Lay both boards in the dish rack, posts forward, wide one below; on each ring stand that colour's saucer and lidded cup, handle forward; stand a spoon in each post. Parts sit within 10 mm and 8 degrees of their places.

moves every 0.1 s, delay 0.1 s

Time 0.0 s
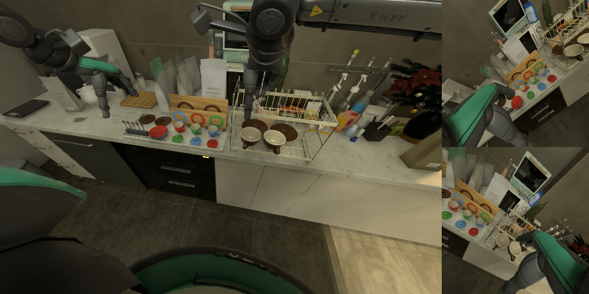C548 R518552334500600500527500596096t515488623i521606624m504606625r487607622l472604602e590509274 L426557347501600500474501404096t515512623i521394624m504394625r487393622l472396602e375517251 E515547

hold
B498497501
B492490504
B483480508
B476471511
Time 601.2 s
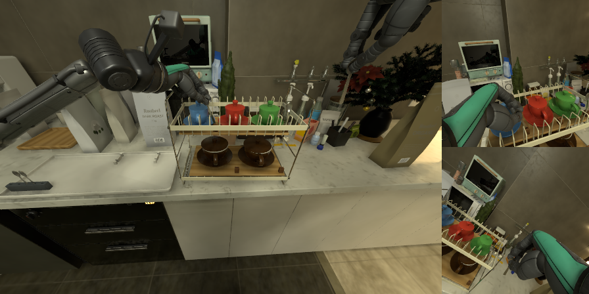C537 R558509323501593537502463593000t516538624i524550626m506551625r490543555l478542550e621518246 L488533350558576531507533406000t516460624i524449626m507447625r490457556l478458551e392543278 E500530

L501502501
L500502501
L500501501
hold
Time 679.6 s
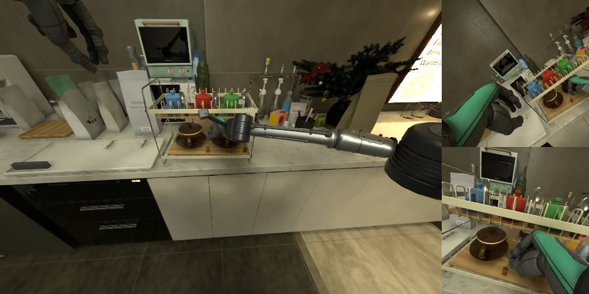C537 R489579373453582531511470595000t516541624i525551626m507553625r490543556l478542551e583538292 L442508325499593537499537407014t515467625i524439625m506439625r490460566l479461560e381529264 E500530

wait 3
R501500499
R501498498500499501500
R501498498
R501498498501498501500
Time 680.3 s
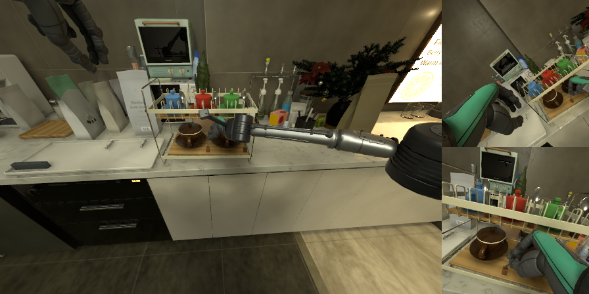C537 R490579373452582531510470595000t516541624i525551626m507553625r490543556l478542551e584538291 L442508325499593537499537407014t515467625i524439625m506439625r490460566l479461560e381529264 E500530

R501500499501498501500
R502500499
R501500499500499501500
R501499498500499501500
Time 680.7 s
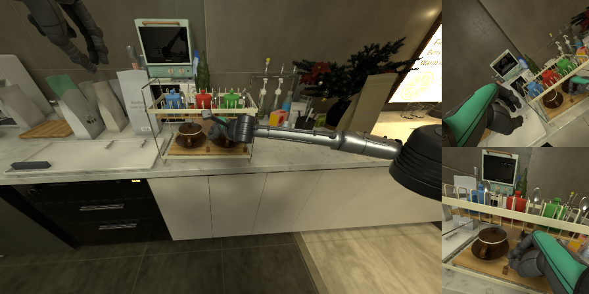C537 R490579372451581531509470595000t516541624i525551626m507553625r490543556l478542551e585539291 L442508325499593537499537407014t515467625i524439625m506439625r490460566l479461560e381529264 E500530

R501500498500499501500
R501500497500499501500
hold
hold
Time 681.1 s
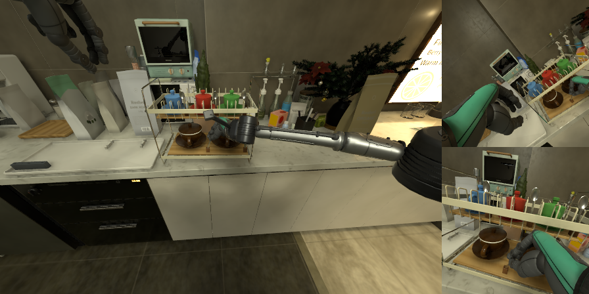C537 R490579371449581530508470595000t516541624i525551626m507553625r490543556l478542551e586539290 L442508325499593537499537407014t515467625i524439625m506439625r490460566l479461560e381529264 E500530

R500500500
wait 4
R500499501
R500499502
R500499502
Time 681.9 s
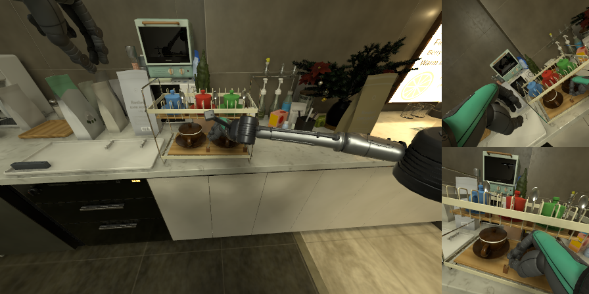C537 R490579372449581530508470595000t516541624i525551626m507553625r490543556l478542551e586539290 L442508325499593537499537407014t515467625i524439625m506439625r490460566l479461560e381529264 E500530

hold
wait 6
R500501500
hold
R500502499
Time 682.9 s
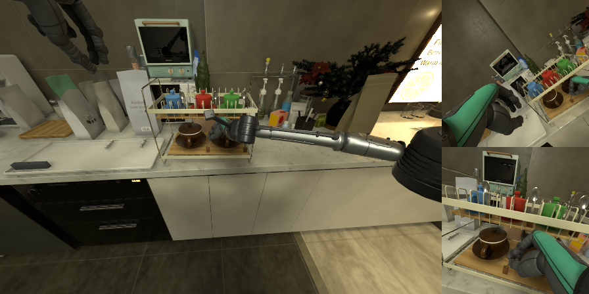C537 R490579372449581530508470595000t516541624i525551626m507553625r490543556l478542551e586540290 L442508325499593537499537407014t515467625i524439625m506439625r490460566l479461560e381529264 E500530

hold
R500502500
hold
R500502500
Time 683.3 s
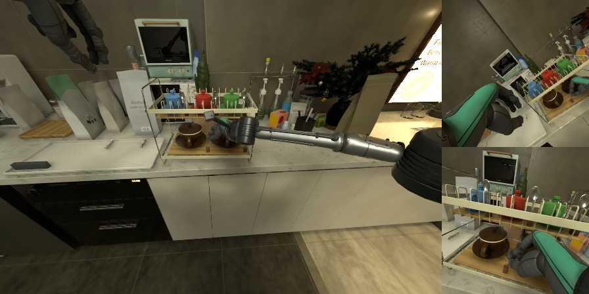C537 R490580372449581530508470595000t516541624i525550626m507553625r490543556l478542551e586540290 L442508325499593537499537407014t515467625i524439625m506439625r490460566l479461560e381529264 E500530

hold
R500502500
hold
hold
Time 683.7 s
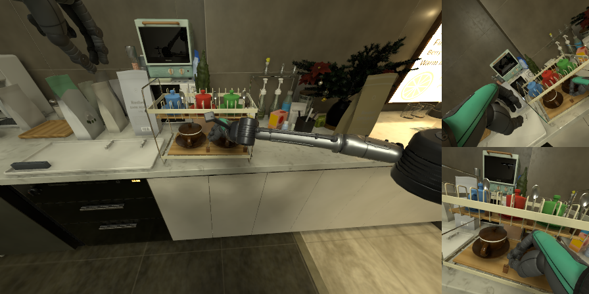C537 R490580372449581530508470595000t516541624i525550626m507553625r490543556l478542551e586540290 L442508325499593537499537407014t515467625i524439625m506439625r490460566l479461560e381529264 E500530

R500500500
hold
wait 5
Ri497493497
R500500501
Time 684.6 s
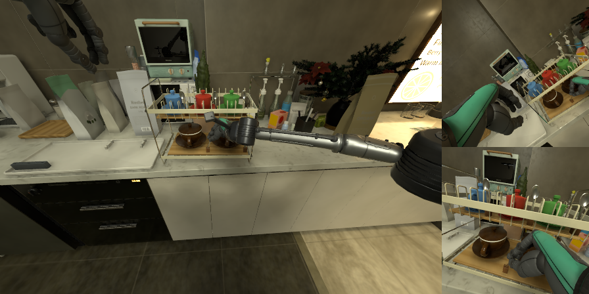C537 R490580372449581530508470595000t516541624i525550626m507553625r490543556l478542551e586540290 L442508325499593537499537407014t515467625i524439625m506439625r490460566l479461560e381529264 E500530

R500500502501501500500
R499500503502502499500
R498500503503503498500
R498500504503503498500
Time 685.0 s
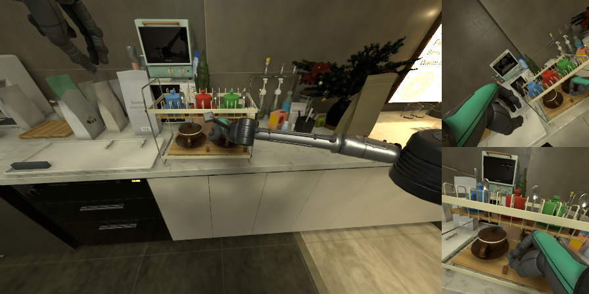C537 R490580373450580532509468594000t516541624i525550626m507553625r490543556l478542551e585541291 L442508325499593537499537407014t515467625i524439625m506439625r490460566l479461560e381529264 E500530

R497501505504504498500
R497501505507504497500
R500500500500500500500
hold
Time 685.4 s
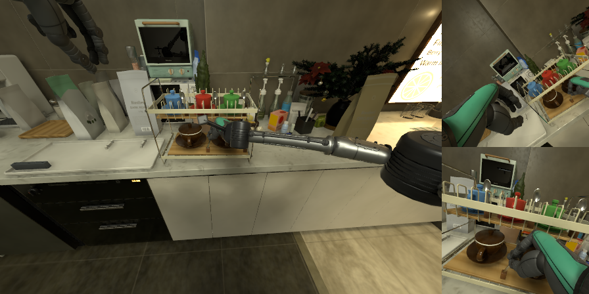C537 R489580374454580539512462592000t516541624i525550626m507552625r490543556l478542551e583542292 L442508325499593537499537407014t515467625i524439625m506439625r490460566l479461560e381529264 E500530

hold
hold
hold
hold
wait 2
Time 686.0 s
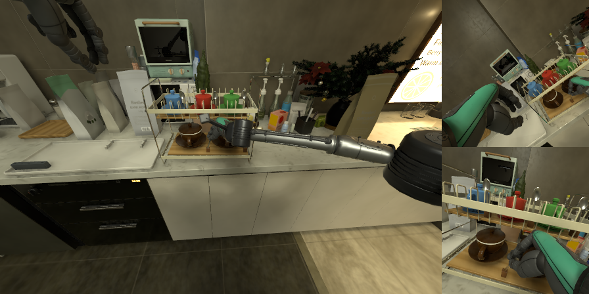C537 R490580374452580536511465593000t516541624i525550626m507553625r490543556l478542551e584541291 L442508325499593537499537407014t515467625i524439625m506439625r490460566l479461560e381529264 E500530

hold
R500500501501501500500
R499501503503502499500
R498501504505503497500
R497502504508504496500
R496503504511504495500
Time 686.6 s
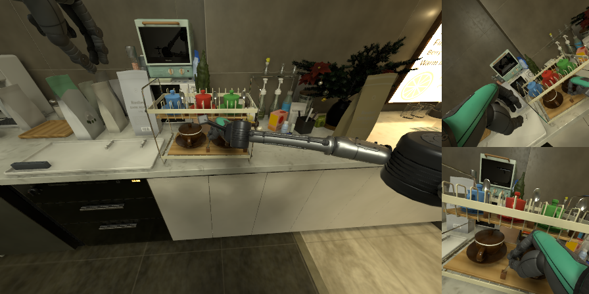C537 R489579375454580539512462592000t516541624i525550626m507553625r490543556l478542551e583542292 L442508325499593537499537407014t515467625i524439625m506439625r490460566l479461560e381529264 E500530

R495504504512504495500
R501500500497499501500
R502500500493498503500
hold
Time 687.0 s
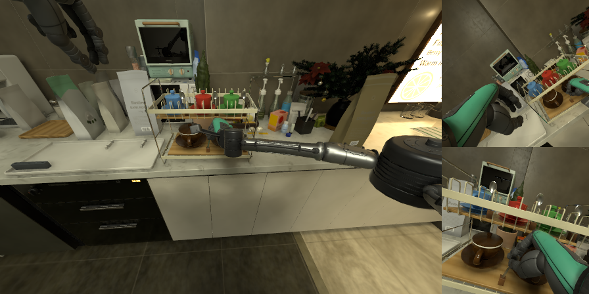C537 R489580376459578547513454588000t516540624i525551626m507553625r490543556l478542551e581544293 L442508325499593537499537407014t515467625i524439625m506439625r490460566l479461560e382529264 E500530

hold
hold
R500500500
R499500500501500500500
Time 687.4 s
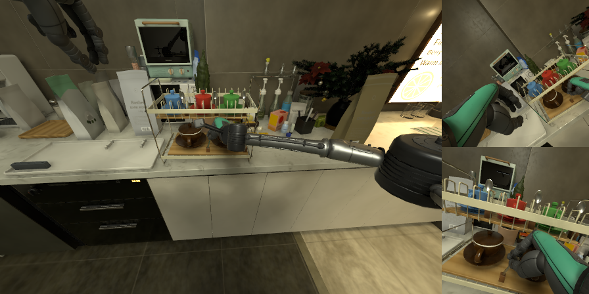C537 R489580375457579543513458590000t515540624i525550626m507553625r490543556l478542551e582544292 L442508325499593537499537407014t515467625i524439625m506439625r490460566l479461560e381529264 E500530

R498499501502500498500
R496499502504500496500
R495499503505500495500
R494500504505501496500
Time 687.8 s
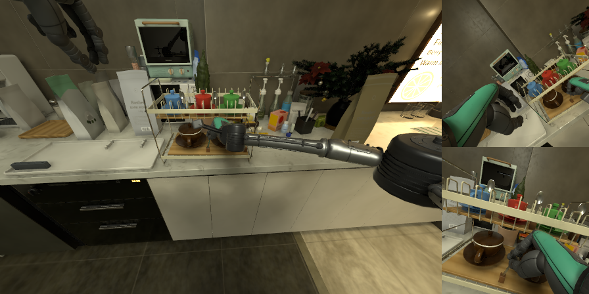C537 R488579376459579545512456589000t516540624i525550626m507553625r490543556l478542551e581544292 L442508325499593537499537407014t515467625i524439625m506439625r490460566l479461560e381529264 E500530

R495501504504501496500
R496502504504502496500e491498503
R501500500500500501500e501500500
Re505502498
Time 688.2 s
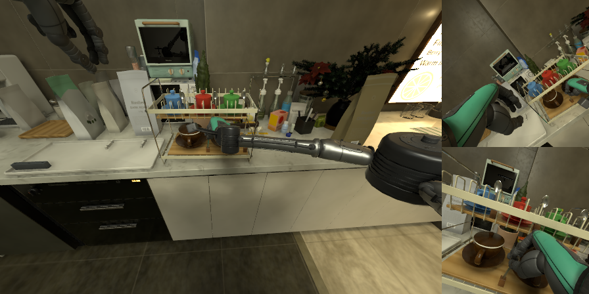C537 R487579377464579549510451587000t515540624i525551626m507552625r490543556l478542551e578543294 L442508325499593537499537407014t515467625i524439625m506439625r490460566l479461560e381529264 E500530

hold
hold
hold
hold
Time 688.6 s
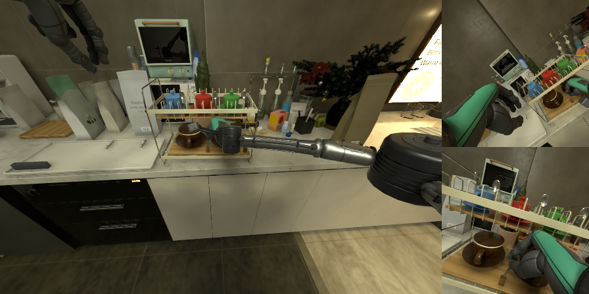C537 R487580376462579548510453587000t515540624i525551626m507552625r490543556l478542551e579544293 L442508325499593537499537407014t515467625i524439625m506439625r490460566l479461560e381529264 E500530

R499499501t505521491
Rt505519493
Rt504517494i497493498m499494497
Rt503515495
R499500501501500500500t503514495i498494498m499495497
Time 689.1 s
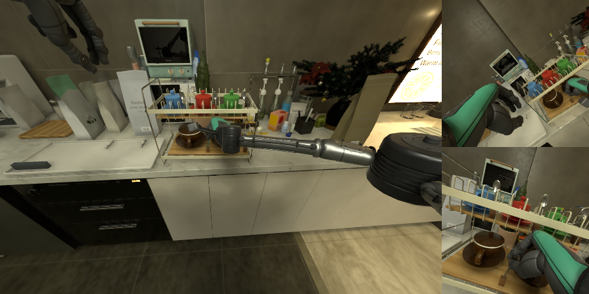C537 R487579376462579548510453587000t516540624i525551626m507552625r490543556l478542551e579544293 L442508325499593537499537407014t515467625i524439625m506439625r490460566l479461560e381529264 E500530

R499501501t502512496
R499502501501500499500i498494498
R498503501502500499500t502511496
R498504502501501499500m500496498
